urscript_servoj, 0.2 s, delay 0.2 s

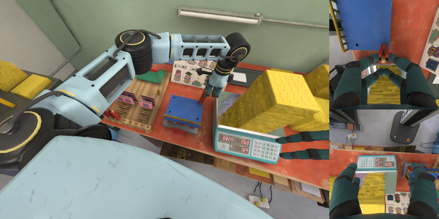R joints 149 83 -120 136 -64 105 133, 302 -283 1195, 0 0 -100, -21 98 0, 112, tips 19 -66 131, 19 66 131, -19 66 131, -19 -66 131. L joints 91 5 -93 67 -87 88 71, 511 -28 1053, -2 0 -100, 99 16 -2, 14, tips 19 14 131, 19 -16 131, -19 -6 128, -19 5 128. Torso joints 794. Base. Head 25 60. Camera 114 26 1477, 45 21 -87, 43 -91 0
servoj([2.6062, 1.4447, -2.0872, 2.3797, -1.1111, 1.8333, 2.3187]) # right
rq_move(0) # right
set_thumb([0.019, -0.066, 0.131]) # right
set_index([0.019, 0.066, 0.131]) # right
set_middle([-0.019, 0.066, 0.131]) # right
set_ring([-0.019, -0.066, 0.131]) # right
servoj([1.5861, 0.0814, -1.6187, 1.1706, -1.5230, 1.5348, 1.2476]) # left
rq_move(224) # left
set_thumb([0.019, 0.014, 0.131]) # left
set_index([0.019, -0.016, 0.131]) # left
set_middle([-0.019, -0.006, 0.128]) # left
set_ring([-0.019, 0.005, 0.128]) # left
set_torso([0.794])
set_base([0.000, 0.000, 0.0000])
set_head([0.4392, 1.0467])

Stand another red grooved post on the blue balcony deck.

servoj([2.6050, 1.4431, -2.0880, 2.3775, -1.1121, 1.8321, 2.3173]) # right
servoj([1.5783, 0.0790, -1.6229, 1.1640, -1.5275, 1.5278, 1.2435]) # left
rq_move(254) # left
set_thumb([0.019, 0.002, 0.126]) # left
set_index([0.019, 0.003, 0.123]) # left
set_middle([-0.019, 0.002, 0.124]) # left
set_ring([-0.019, -0.004, 0.123]) # left
set_base([0.000, 0.000, -0.0003])
